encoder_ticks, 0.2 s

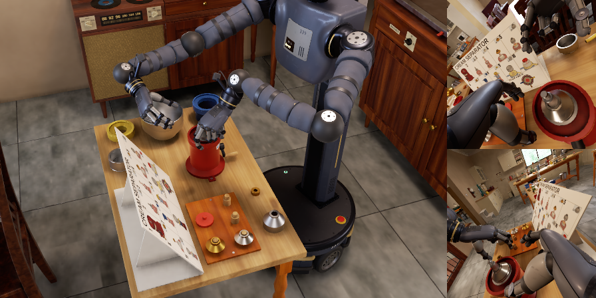R joints 66 14 -41 40 110 -89 -12, 610 -45 221, -66 56 -50, 65 76 0, 89, tips 15 -5 124, 23 99 125, 6 99 125, -10 40 66, -21 39 59. L joints 75 33 -80 111 42 -88 75, 546 86 168, 1 3 -100, -100 0 -1, 70, tips 15 -4 124, 24 -89 126, 6 -89 125, -10 -41 66, -22 -39 59. Torso joints 706. Base. Camera 1229 1145 1228, -43 -62 -66, -82 57 0
2802,2211,1577,2500,3294,1040,1907,89,15,-5,124,23,99,125,6,99,125,-10,40,66,-21,39,59,2899,2428,1138,3316,2525,1048,2898,70,15,-4,124,24,-89,126,6,-89,125,-10,-41,66,-22,-39,59,706,0,0,2048

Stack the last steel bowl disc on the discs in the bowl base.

2802,2211,1577,2500,3295,1039,1906,88,15,-4,124,23,99,125,6,99,125,-10,40,66,-21,39,59,2882,2517,1141,3312,2530,1124,2841,70,15,-4,124,24,-89,126,6,-89,125,-10,-41,65,-21,-39,59,706,0,0,2048
